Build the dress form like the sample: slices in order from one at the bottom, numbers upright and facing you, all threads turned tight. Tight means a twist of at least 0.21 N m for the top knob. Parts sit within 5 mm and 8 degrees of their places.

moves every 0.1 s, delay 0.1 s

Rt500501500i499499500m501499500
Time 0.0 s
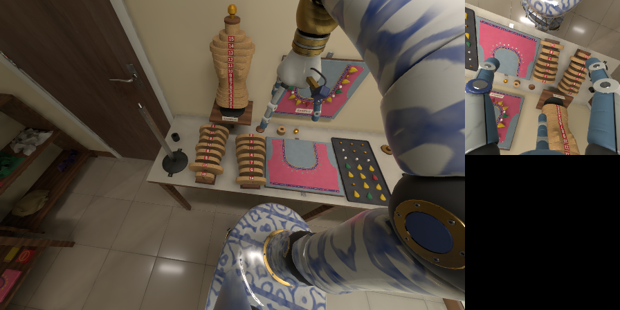C558 R537572332500600499406500534142t500418647i571541647m429541647e544527253

Rt500500499i495497501m505497501
Ri482489505m518489505
Rt500502500i482490505m518490505
Rt500504500i481489504m519489504
Rt500504501i481489502m519489502
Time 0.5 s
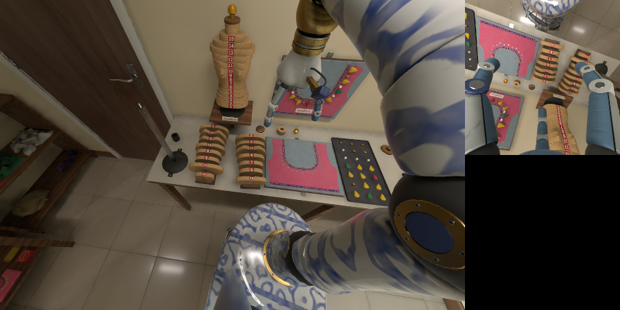C558 R537572332500600500406500534123t500420646i555532651m445532651e544527253

Rt500505501i481489501m519489501
Rt500506500i482489499m518489499
Rt500507501i482490498m518490498
Rt500509500i482490496m518490496
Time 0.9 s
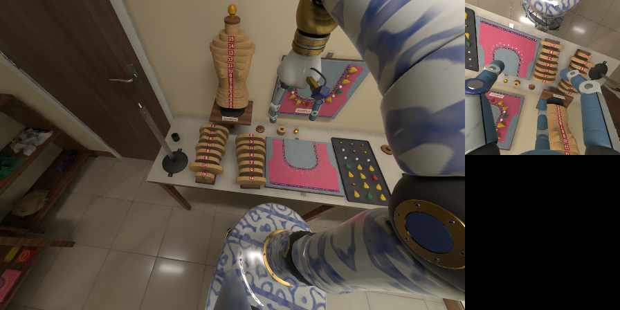C558 R537572332500600500406500534085t500427647i534519652m466519652e544527253

Rt500511500i484491497m516491497
Ri486492496m514492496
Ri489494497m511494497
hold
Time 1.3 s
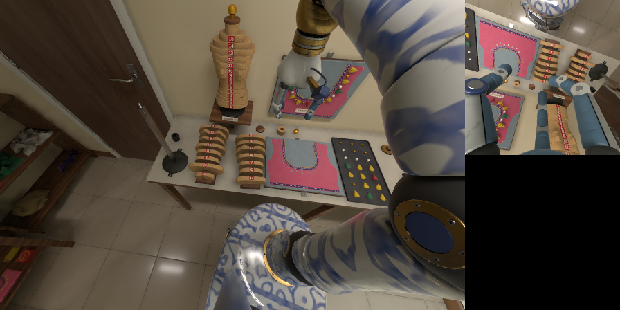C558 R537572332500600500406500534049t500438647i516509648m484509648e544527253

R504501505500501501500
R509502512500502503500
R514505522501504505500
R518508531501505506500
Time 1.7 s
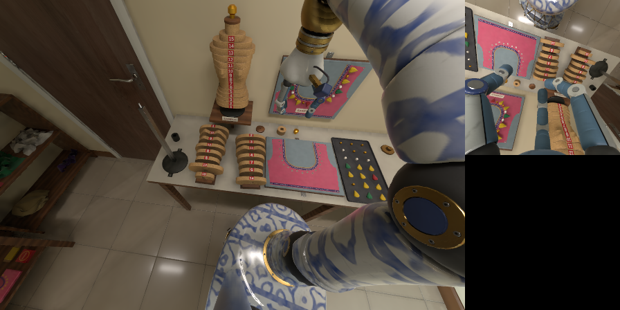C558 R539573336497600500407497536041t500439647i511506647m489506647e546528256

R517509530501505505500
R512509524501504504500
R506506513501503502500
hold
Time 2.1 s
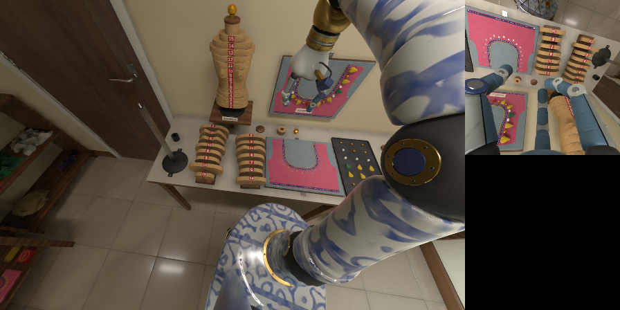C558 R545576347490599501410490542041t500439647i510506647m490506647e551529266

R501500500
R500499500500500500500
hold
R500500500
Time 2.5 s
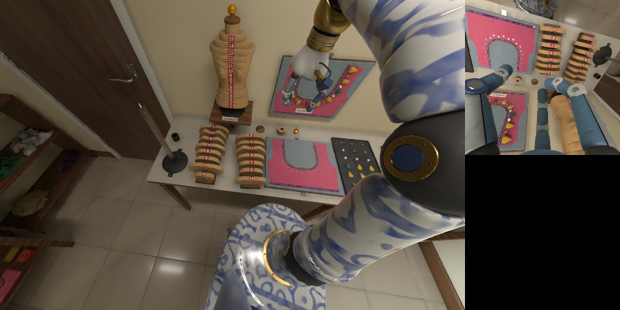C558 R546577348490599501410490543041t500439647i510506647m490506647e551530267

B500501500
B499504500
B497508500
B496511500
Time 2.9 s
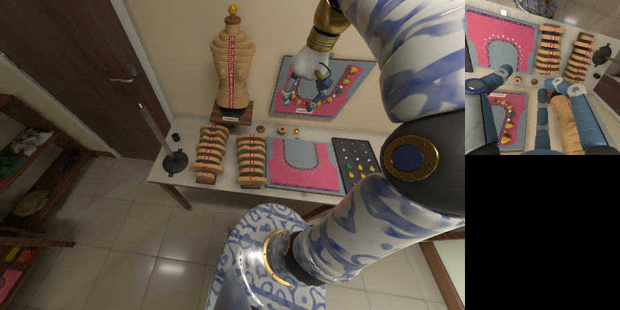C558 R546577348490599501410490543041t500439647i510506647m490506647e552530267

B495515500
B494519500
B493522500
B492525501
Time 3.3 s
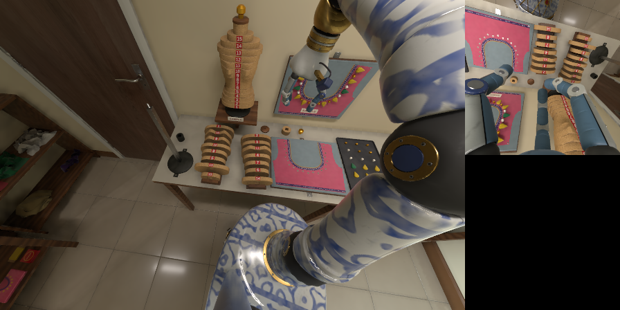C558 R546577348490599501410490543041t500439647i510506647m490506647e553530267

B491529501
B490532500
B490534500
B489537500
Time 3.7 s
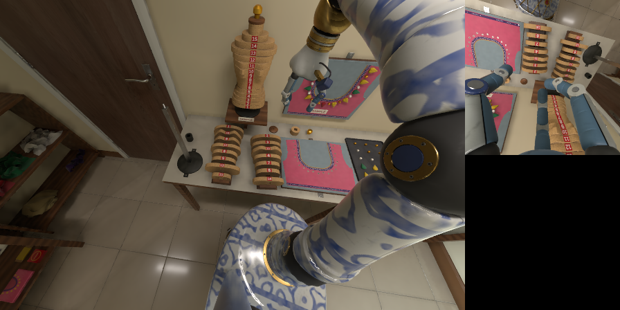C558 R546577348490599501410490543041t500439647i510506647m490506647e553530267

B488539500
B487541500
B487542501
B486544501
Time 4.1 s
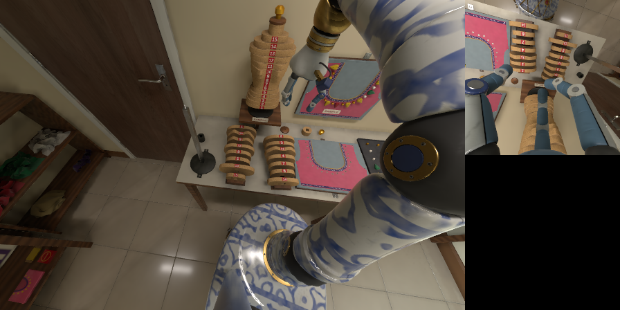C558 R546577348490599501410490543041t500439647i510506647m490506647e554530267

B486545501
B486546500
B486546500
B486546500
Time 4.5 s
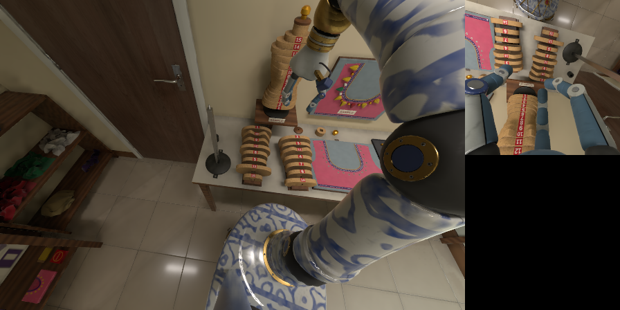C558 R546577348490599501410490543041t500439647i510506647m490506647e554530267

B485545501
B486545501
B486544500
B487543500
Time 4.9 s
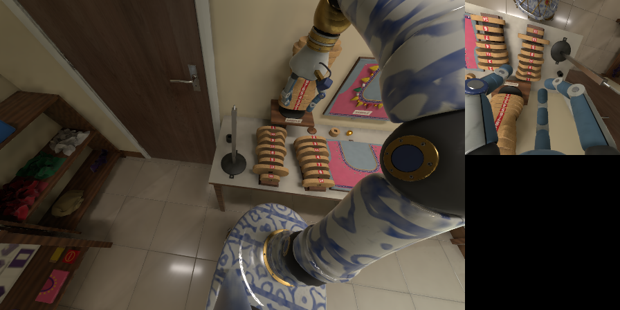C558 R546577348490599501410490543041t500439647i510506647m490506647e551530267

B487541501
B487540501
B488538500
B489535500
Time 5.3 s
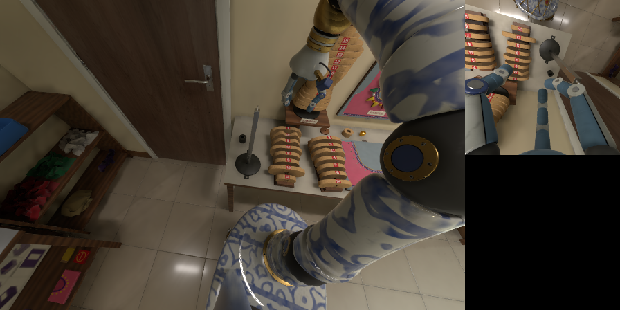C558 R546577348490599501410490543041t500439647i510506647m490506647e554530267

B490532500
B491530500
B492527500
B493524501
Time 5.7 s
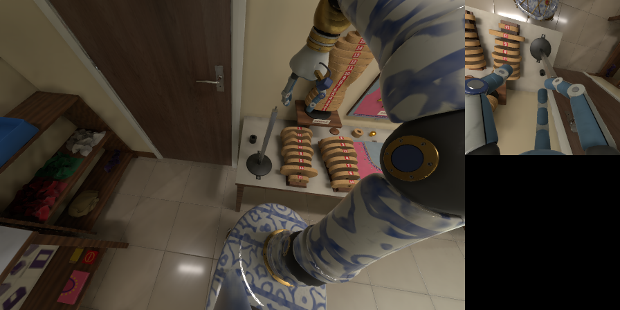C558 R546577348490599501410490543041t500439647i510506647m490506647e553530267

B494520501
B495516500
B496513500
B497509500
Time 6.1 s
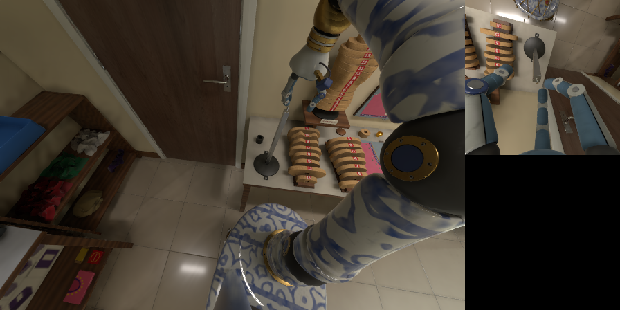C558 R546577348490599501410490543041t500439647i510506647m490506647e552530267

B498506500
hold
hold
hold
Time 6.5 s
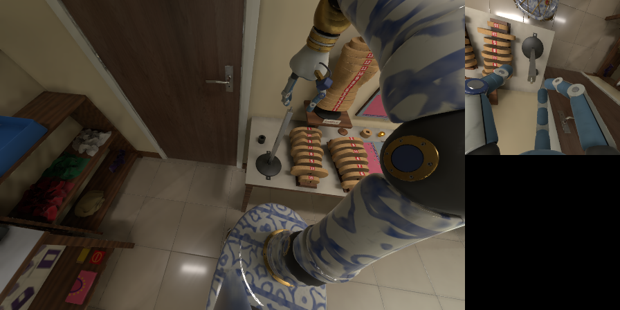C558 R546577348490599501410490543041t500439647i510506647m490506647e551530267

hold
hold
R503504507500502501500
R506509516500503502500
R508517527500505502500
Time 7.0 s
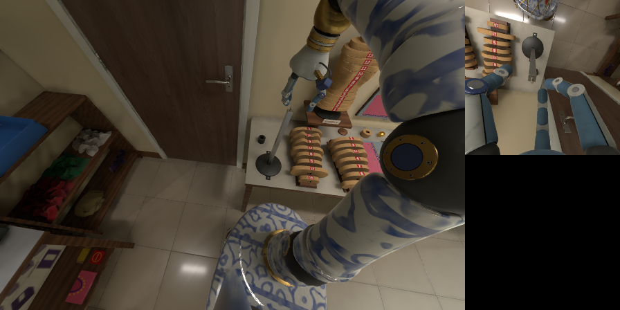C558 R546577349489599501411490544041t500439647i510506647m490506647e552530268

R508524535500508502500
R506530538500509502500
R503534539501509500500
R501537536501510499500
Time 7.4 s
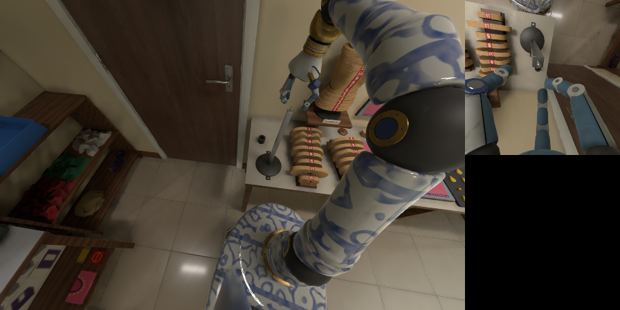C558 R549587363486599502416487553041t500439647i510506647m490506647e556535281

R498540534502510498500
R495541532502510497500
R492542530502510496500
R491544528503510495500
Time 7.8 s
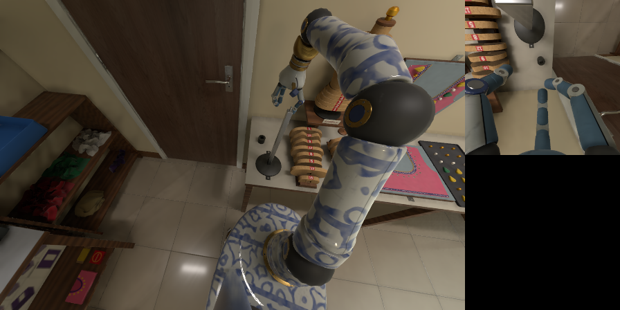C558 R549604378489599504424489565041t500439647i510506647m490506647e557542294

R490545525503511494500
R489546522504512492500
R488546521504511491500
R488546517504511490500
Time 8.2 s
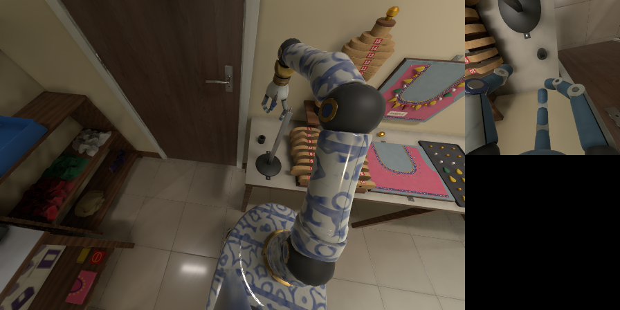C558 R545624389500600508435493576041t500439647i510506647m490506647e553549304

R488546514505512488500
R488543509506512487500
R488540506506512486500
R490535503506512486500
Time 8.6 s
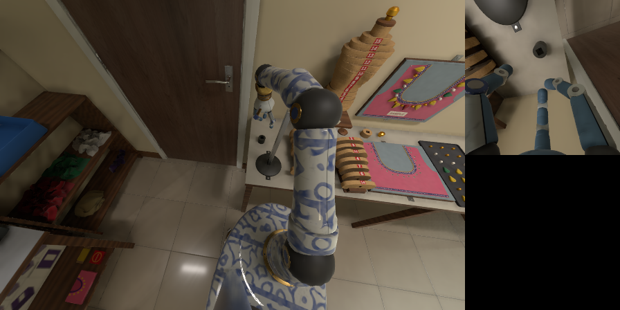C558 R541644396518598513449499586041t500439647i510506647m490506647e543557312

R490533501505511486500
R491530498505511486500
R491528497505511486500
R491524496505510486500
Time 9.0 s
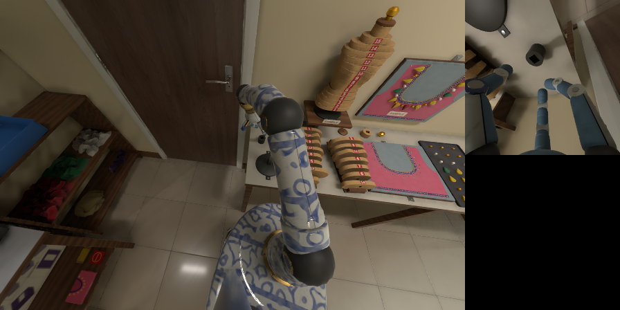C558 R537659397540590514465501594041t500439647i510506647m490506647e528567317

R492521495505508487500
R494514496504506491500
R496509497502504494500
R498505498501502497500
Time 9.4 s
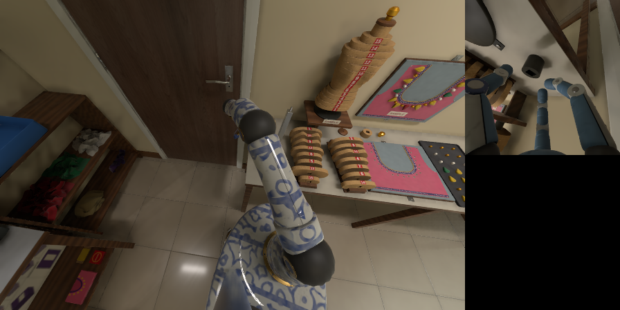C558 R535668395558581513477500597041t500439647i510506647m490506647e516577318

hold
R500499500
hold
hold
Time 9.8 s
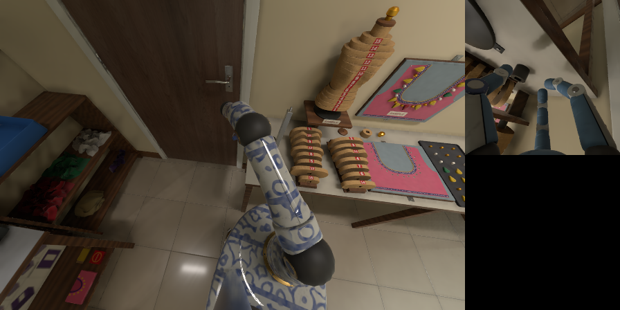C558 R534669395560579513479500598041t500439647i510506647m490506647e515579318

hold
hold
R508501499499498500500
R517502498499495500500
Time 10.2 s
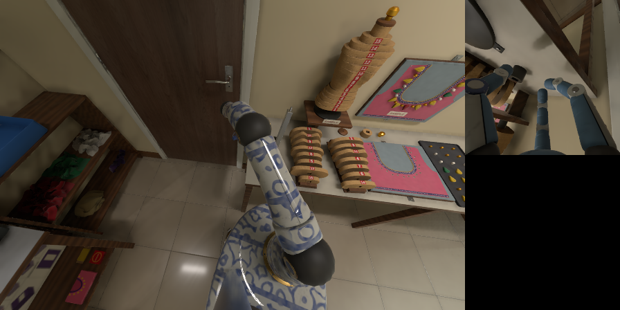C558 R534669395560579513479500598041t500439647i510506647m490506647e515578318

R527501495500491500500
R531500490500490500500
R527498489500492500500
R518497492500494500500
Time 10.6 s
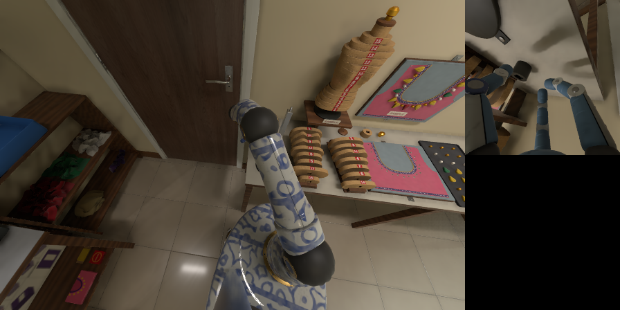C558 R544670392558579519468500595041t500439647i510506647m490506647e518571316

R508498495
R503499498
hold
hold
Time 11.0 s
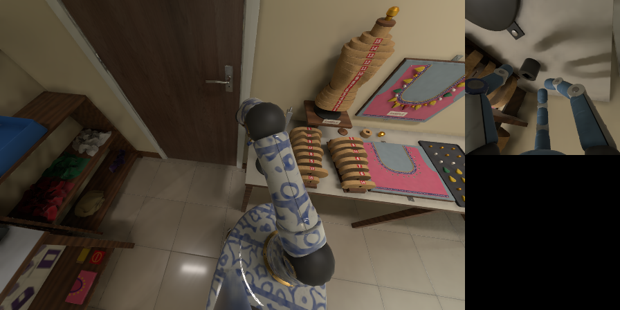C558 R549669390557579523463500593041t500439647i510506647m490506647e520567314

hold
R506504501
R513509502
R516511503
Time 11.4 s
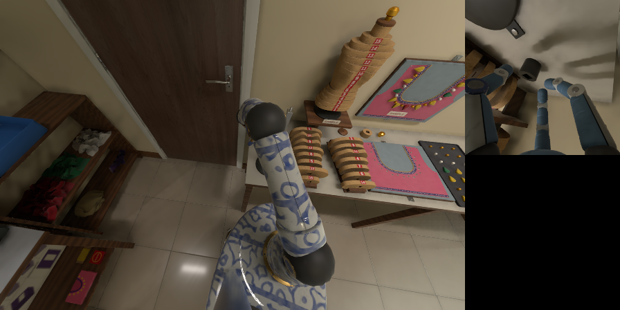C558 R551670391557579523463500593041t500439647i510506647m490506647e520567315

R516512503
R513512503
R511512504501500500500
R509511503
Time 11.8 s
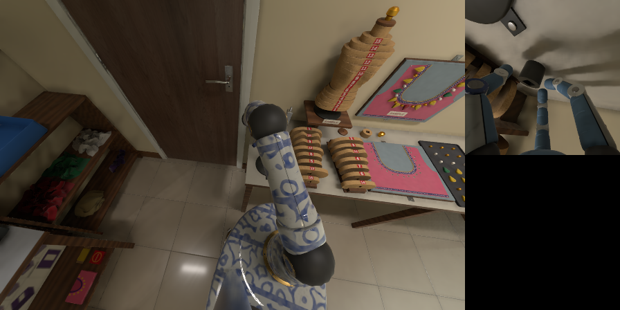C558 R557676392557579522463500593041t500439647i510506647m490506647e523571318

R507509502
R504505501
hold
hold
